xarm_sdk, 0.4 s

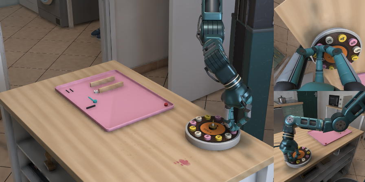R 140 495 53, -1 0 -100, 88 -48 0, 0, tips 0 -6 151, 6 3 151, -6 3 151. Base. Camera 684 1746 860, -15 -88 -45, -98 18 -2
arm.set_servo_cartesian([140.4, 495.0, 53.0, -179.8, 0.4, 61.1])
arm.set_gripper_position(0)
arm.move_thumb(0.0, -5.6, 151.3)
arm.move_index(5.7, 3.3, 151.0)
arm.move_middle(-5.5, 3.2, 151.3)
base.move(0.0, 0.0, 0.0)

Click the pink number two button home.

arm.set_servo_cartesian([139.8, 488.0, 32.8, -179.9, 0.2, 61.1])
arm.set_gripper_position(318)
arm.move_thumb(0.0, 32.2, 116.3)
arm.move_index(-35.9, -20.5, 98.3)
arm.move_middle(36.4, -20.7, 97.4)
